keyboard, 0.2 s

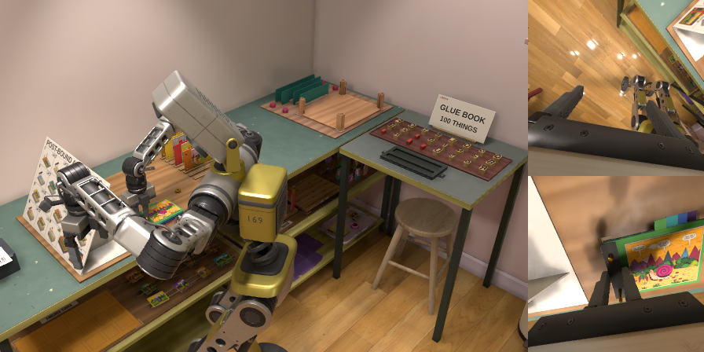R -446 1134 1518, 0 100 -1, 71 0 70, 22. L -439 856 1018, 0 100 0, 26 0 96, 110. Base. Camera 1185, -1 54 84, 100 1 0

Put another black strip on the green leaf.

R> z15
